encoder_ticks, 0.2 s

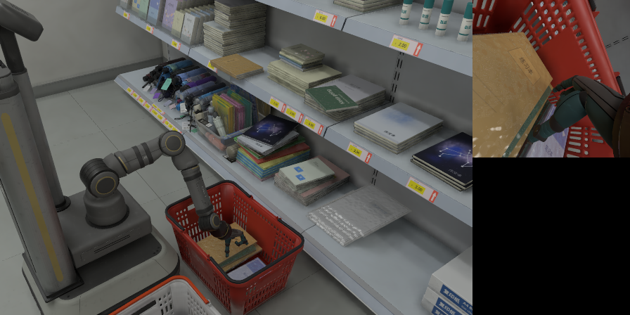R joints 2 74 -34 103 -36 -43 31, 457 -224 132, 2 -20 -98, 100 2 1, 60, tips 12 -10 103, 13 89 103, 5 36 64. Torso joints 8. Base. Camera -283 -1175 1378, 51 66 -56, 79 -61 0
2072,2887,1666,3220,1641,1554,2404,60,12,-10,103,13,89,103,5,36,64,8,0,0,2048

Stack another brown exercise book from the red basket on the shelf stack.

2072,2887,1666,3220,1641,1554,2404,70,13,-11,103,17,89,103,3,64,102,8,0,0,2048
